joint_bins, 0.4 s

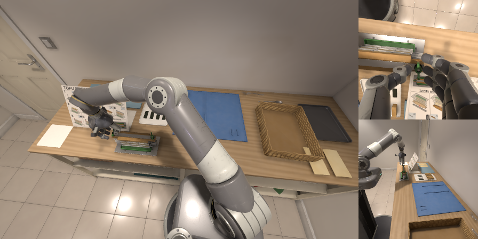R joints -43 58 43 69 -61 78 -33, 338 628 171, 0 0 -100, -13 99 0, 24, tips 0 -26 176, 30 15 176, 0 21 178, -30 26 179. Torso joints 874. Base. Head 10 55. Camera 11 170 872, 57 10 -82, 17 -99 0

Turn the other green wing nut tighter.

166 97 145 185 132 112 119 46 128 128 128 128 130 129 128 128 128 128 127 128 128 128 128 128 128 128
